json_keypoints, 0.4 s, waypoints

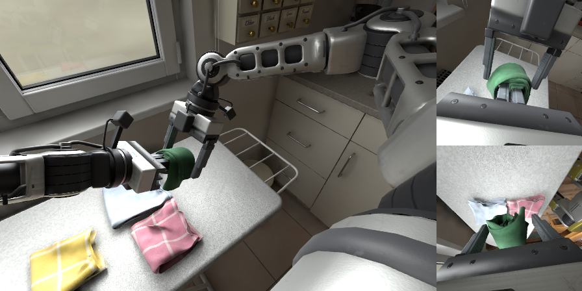R 414 -178 1006, -7 52 -85, -99 -16 -1, 92. L 419 -167 1008, 11 -84 -53, -99 -15 3, 4. Base. Head -37 43. Camera 106 -50 1353, 58 -44 -68, -60 -80 0
{"right": {"points": [423.1, -240.8, 1107.9, 469.4, -168.8, 1007.0, 359.1, -187.0, 1005.4]}, "left": {"points": [406.0, -65.4, 1071.4, 407.5, -168.3, 1008.5, 431.2, -164.8, 1007.8]}, "base": [0.0, 0.0, 0.000], "head": [-0.649, 0.750]}

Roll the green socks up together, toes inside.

{"right": {"points": [422.5, -236.4, 1101.1, 468.9, -164.2, 1000.2, 358.6, -182.5, 998.4]}, "left": {"points": [406.2, -65.4, 1071.5, 409.6, -168.0, 1008.6, 429.4, -165.1, 1008.1]}}
